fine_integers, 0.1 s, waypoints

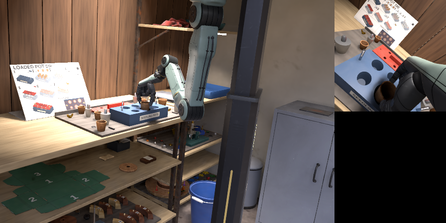R 424 -270 114, 0 0 -100, 97 -24 0, 30, tips 20 22 148, 19 90 150, 8 52 85, -14 49 76. Base. Camera -223 1355 528, 29 -92 -25, -94 -32 8
42426,-26975,11376,-24732,-19367,74,3038,1973,2184,14831,1936,9020,14952,795,5243,8484,-1357,4879,7563,0,0,0

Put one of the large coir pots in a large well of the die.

42433,-27001,9842,-24760,-19378,69,2668,1969,2431,14803,1958,8774,14927,793,5244,8475,-1357,4942,7592,-5,0,-6
